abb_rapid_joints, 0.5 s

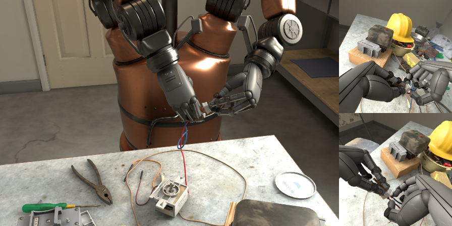R joints -2 31 8 107 -12 17 29, 513 -35 158, -21 49 -84, 97 -2 -25, 3, tips 15 28 91, 15 51 92, 5 36 62, -8 34 55. L joints -27 37 -30 115 106 40 -59, 518 -7 178, -6 -88 -47, -97 -7 25, 0, tips 13 -34 105, 20 -43 106, 5 -43 105, -8 -36 48. Torso joints 13. Camera 1094 -199 519, -85 15 -51, 18 98 0
T_ROB_R: MoveAbsJ [-1.9,31.5,8.3,106.9,-11.9,17.2,28.8], vmax, fine, tool0;
T_ROB_R: g_MoveTo 3.2;
T_ROB_R: Set_thumb [14.7,27.9,91.0];
T_ROB_R: Set_index [15.2,50.9,92.1];
T_ROB_R: Set_middle [5.5,36.4,62.4];
T_ROB_R: Set_ring [-8.3,34.0,55.3];
T_ROB_L: MoveAbsJ [-26.9,37.3,-29.6,114.8,106.2,39.7,-59.2], vmax, fine, tool0;
T_ROB_L: g_MoveTo 0.0;
T_ROB_L: Set_thumb [12.5,-33.7,104.5];
T_ROB_L: Set_index [19.9,-42.5,105.7];
T_ROB_L: Set_middle [4.7,-42.8,104.8];
T_ROB_L: Set_ring [-8.4,-35.8,47.7];
Set_torso [13.3];

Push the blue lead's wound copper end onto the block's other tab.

T_ROB_R: g_MoveTo 0.0;
T_ROB_R: Set_thumb [14.7,34.9,90.0];
T_ROB_R: Set_index [15.9,41.7,91.3];
T_ROB_R: Set_middle [5.5,37.1,62.0];
T_ROB_R: Set_ring [-8.2,34.1,54.7];
T_ROB_L: Set_thumb [14.0,-41.6,101.6];
T_ROB_L: Set_index [19.6,-41.4,104.2];
T_ROB_L: Set_middle [5.0,-39.3,103.1];
T_ROB_L: Set_ring [-8.3,-35.8,47.8];
